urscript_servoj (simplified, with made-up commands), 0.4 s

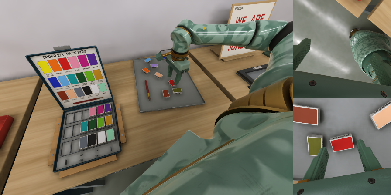R joints 118 84 -114 119 -123 100 -72, 401 -413 48, -1 0 -100, 97 -25 -1, 53. L joints 29 132 -17 131 148 -81 44, 323 403 193, 0 0 -100, 0 -100 0, 110. Torso joints 251. Base. Head -39 53. Camera 161 -47 437, 47 -38 -80, -63 -78 0
right: servoj([2.0617, 1.4726, -1.9873, 2.0721, -2.1405, 1.7448, -1.2578])
right: rq_move(133)
left: servoj([0.5037, 2.3053, -0.3025, 2.2848, 2.5787, -1.4166, 0.7749])
left: rq_move(0)
set_torso([0.251])
set_base([0.000, 0.000, 0.0000])
set_head([-0.6812, 0.9204])

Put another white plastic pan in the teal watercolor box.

right: servoj([2.0047, 1.4621, -2.0054, 2.0594, -2.1395, 1.6600, -1.2145])
set_head([-0.6782, 0.9200])
